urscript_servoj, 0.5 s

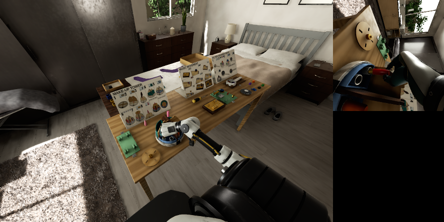R joints -7 39 111 69 -49 -90, 448 -325 116, 69 -5 -73, 16 98 9, 6, tips 15 31 124, 16 60 125, 6 45 62, -10 43 56, -22 42 51. Torso joints 433. Base. Head -34 43. Camera 37 -91 743, 61 -39 -69, -56 -83 -3
servoj([-0.1247, 0.6857, 1.9380, 1.2087, -0.8634, -1.5716])
rq_move(238)
set_thumb([0.015, 0.031, 0.124])
set_index([0.016, 0.060, 0.125])
set_middle([0.006, 0.045, 0.062])
set_ring([-0.010, 0.043, 0.056])
set_little([-0.022, 0.042, 0.051])
set_torso([0.433])
set_base([0.000, 0.000, 0.0000])
set_head([-0.6000, 0.7494])

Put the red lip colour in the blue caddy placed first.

servoj([-0.1224, 0.6611, 1.9090, 1.2123, -0.8644, -1.6092])
rq_move(255)
set_thumb([0.017, 0.048, 0.118])
set_index([0.018, 0.045, 0.120])
set_middle([0.006, 0.045, 0.063])
set_ring([-0.010, 0.044, 0.056])
set_little([-0.021, 0.042, 0.051])
set_base([0.000, 0.000, 0.0001])
